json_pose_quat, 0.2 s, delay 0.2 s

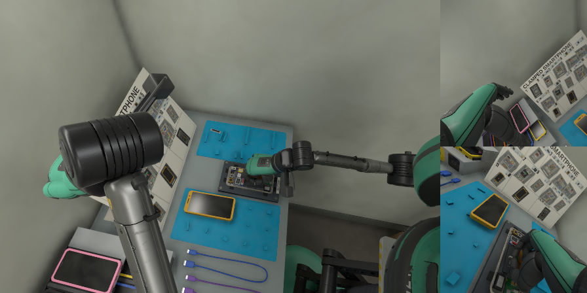R 398 -235 874, 0 1 -100, 100 5 0, 0, tips 17 38 106, 19 52 108, 6 45 63, -10 42 56, -22 42 51. L 603 40 1253, 0 0 -100, -100 0 0, 96, tips 15 12 123, 21 -106 124, 4 -106 125, -13 -107 122, -28 -104 102. Base. Camera 377 127 1617, 20 -51 -84, -94 -35 -1
{"right": {"position": [0.398, -0.235, 0.874], "rotation": [0.002, -0.689, -0.725, -0.002], "gripper": 0.000, "thumb": [0.017, 0.038, 0.106], "index": [0.019, 0.052, 0.108], "middle": [0.006, 0.045, 0.063], "ring": [-0.010, 0.042, 0.056], "little": [-0.022, 0.042, 0.051]}, "left": {"position": [0.603, 0.040, 1.253], "rotation": [0.001, 0.707, -0.707, -0.002], "gripper": 0.096, "thumb": [0.015, 0.012, 0.123], "index": [0.021, -0.106, 0.124], "middle": [0.004, -0.106, 0.125], "ring": [-0.013, -0.107, 0.122], "little": [-0.028, -0.104, 0.102]}, "base": [0.000, 0.000, 0.000]}

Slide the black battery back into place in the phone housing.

{"right": {"position": [0.398, -0.234, 0.869], "thumb": [0.020, 0.056, 0.094], "index": [0.023, 0.035, 0.096], "ring": [-0.011, 0.043, 0.056]}, "base": [0.000, 0.000, 0.001]}
